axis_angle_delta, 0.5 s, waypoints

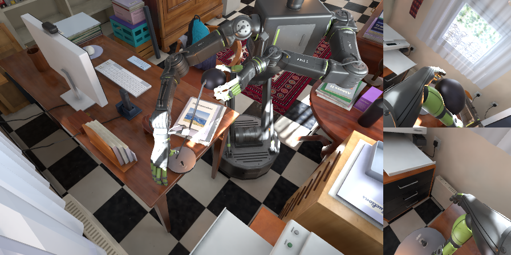R 522 -555 82, 0 26 -97, 92 -39 -10, 96, tips 15 -25 116, 21 118 116, 3 119 117, -13 120 114, -28 113 96. L 335 -363 388, -18 -95 -26, -98 18 1, 96, tips 15 20 119, 21 -112 121, 4 -115 121, -13 -112 118, -29 -110 98. Camera 969 -510 935, -61 5 -79, 8 100 0

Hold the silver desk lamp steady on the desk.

right position: 0.0 0.0 0.1; thumb: 0.0 0.0 0.0; middle: 0.0 0.0 0.0; little: -0.1 0.3 -0.3
left position: -0.2 -1.5 -0.4; rotation: -0.06 -0.22 0.97 0.2; thumb: 0.0 -0.6 0.2; index: 0.0 0.5 0.2; middle: 0.0 0.6 0.3; ring: 0.0 0.6 0.3; little: 0.1 0.6 0.4
